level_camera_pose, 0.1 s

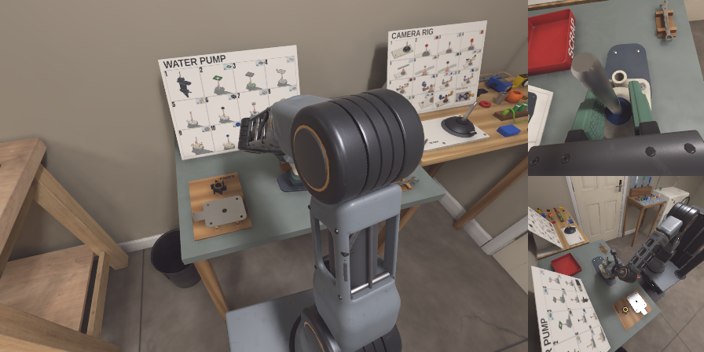R 128 462 506, 79 51 34, 40 -1 -92, 31. Base. Head -14 49. Camera 590, 0 75 66, 100 0 0
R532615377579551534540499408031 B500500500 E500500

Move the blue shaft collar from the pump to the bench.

R532608377579551534540499408000
